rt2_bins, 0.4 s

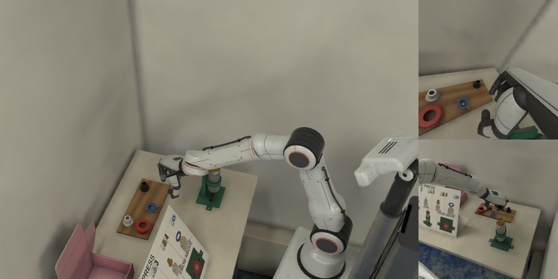R 699 -2 114, 10 14 -99, 81 -59 0, 29, tips 23 31 155, 23 101 157, 8 62 105, -14 57 94, -31 55 85. Base. Camera 24 1007 1593, 31 -63 -71, -88 -47 3

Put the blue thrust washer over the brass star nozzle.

0 150 150 98 131 127 130 200 128 128 128 128 128 128 128 128 128 128 128 128 128 128 128 128 128 128
